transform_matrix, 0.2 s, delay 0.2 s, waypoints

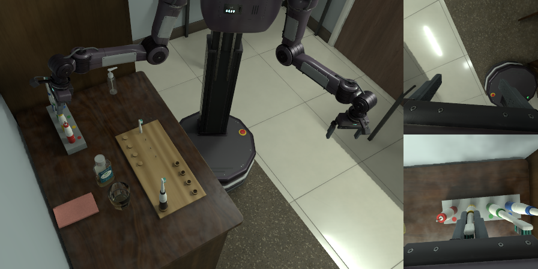R 305 -677 164, 14 -24 -96, -87 -49 0, 11. L 375 457 106, 0 0 -100, 0 -100 0, 110. Base. Camera 1217 -239 1256, -59 8 -80, 4 100 7
right matrix: 0.470 -0.872 0.136 0.305 -0.839 -0.489 -0.240 -0.677 0.275 -0.001 -0.961 0.164; gripper: 0.011
left matrix: 1.000 0.000 -0.002 0.375 0.000 -1.000 0.000 0.457 -0.002 0.000 -1.000 0.106; gripper: 0.110
base: 0.000 0.000 0.000

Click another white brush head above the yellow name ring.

right matrix: 0.460 -0.879 0.130 0.304 -0.845 -0.478 -0.241 -0.676 0.274 0.001 -0.962 0.163; gripper: 0.025
left matrix: 1.000 0.000 -0.001 0.375 0.000 -1.000 -0.001 0.457 -0.001 0.001 -1.000 0.106
